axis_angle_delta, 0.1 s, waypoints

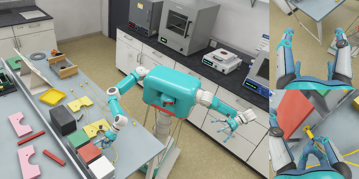R 693 -170 50, 63 -20 -75, -72 23 -66, 67, tips 0 -98 105, 7 0 124, 0 -17 79, -8 0 124. L 240 447 189, 51 -59 -62, -43 -80 40, 126, tips 0 73 123, 73 0 123, 0 -73 123, -73 0 123. Base. Camera 1364 370 1214, -70 -37 -61, -52 85 8

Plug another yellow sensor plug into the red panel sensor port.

right position: 0.2 -0.1 0.0; rotation: 0.01 -0.81 0.58 0.2; gripper: 6.6; index: -1.4 0.0 -0.8; middle: 0.0 0.0 0.0; ring: 1.5 0.0 -0.9
left position: 0.0 0.0 -0.1
base: 0.0 0.0 0.0
